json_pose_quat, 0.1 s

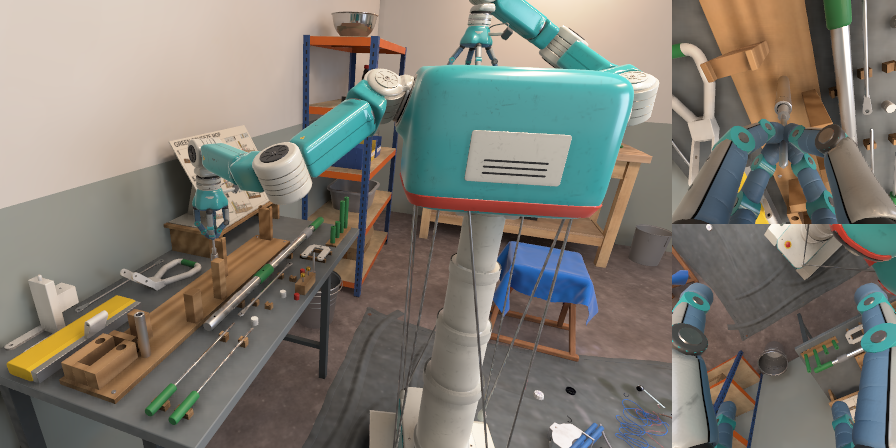R 290 23 579, 0 0 -100, 0 100 0, 126, tips 0 -73 123, 72 0 123, 0 72 123, -72 0 123. L -27 685 171, 0 0 -100, 29 -96 -1, 1, tips 0 7 123, 7 0 123, 0 -8 123, -7 0 123. Base. Camera -920 296 584, 93 7 -37, 9 -99 4
{"right": {"position": [0.290, 0.023, 0.579], "rotation": [0.001, 0.000, -1.000, 0.000], "gripper": 0.126, "thumb": [0.000, -0.073, 0.123], "index": [0.072, 0.000, 0.123], "middle": [0.000, 0.072, 0.123], "ring": [-0.072, 0.000, 0.123]}, "left": {"position": [-0.027, 0.685, 0.171], "rotation": [0.003, -0.989, -0.146, 0.002], "gripper": 0.001, "thumb": [0.000, 0.007, 0.123], "index": [0.007, 0.000, 0.123], "middle": [0.000, -0.008, 0.123], "ring": [-0.007, 0.000, 0.123]}, "base": [0.000, 0.000, 0.000]}

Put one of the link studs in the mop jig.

{"left": {"position": [-0.028, 0.685, 0.166], "rotation": [0.003, -0.989, -0.147, 0.002], "gripper": 0.000, "thumb": [0.000, 0.000, 0.119], "index": [-0.006, 0.002, 0.116], "middle": [0.000, 0.002, 0.118], "ring": [0.006, 0.002, 0.116]}}
